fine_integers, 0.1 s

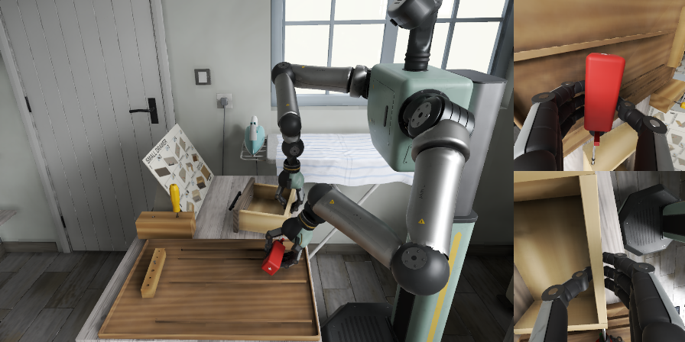R 391 -92 62, 2 -1 -100, -98 22 -2, 8, tips 0 -15 145, 23 11 146, 0 11 146, -23 11 146. L 451 174 52, 55 -11 -82, 80 -19 57, 35, tips 0 28 145, 23 -25 146, 0 -25 146, -23 -25 147. Base. Camera 483 1022 725, 2 -91 -42, -100 -2 -2
39099,-9163,6216,-19563,24457,-337,832,0,-1517,14465,2303,1106,14581,0,1085,14612,-2303,1109,14603,45115,17383,5231,20609,16369,5224,3549,0,2821,14495,2303,-2474,14626,0,-2498,14625,-2303,-2529,14655,0,0,0

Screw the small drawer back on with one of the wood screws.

39170,-8717,6345,-19517,24430,-248,0,0,1677,12668,2303,-687,13688,0,-1108,13424,-2303,-616,13791,44962,16868,5359,20538,16336,5155,2078,0,-771,12895,2303,-672,14080,0,-470,13996,-2303,-419,13964,0,5,1
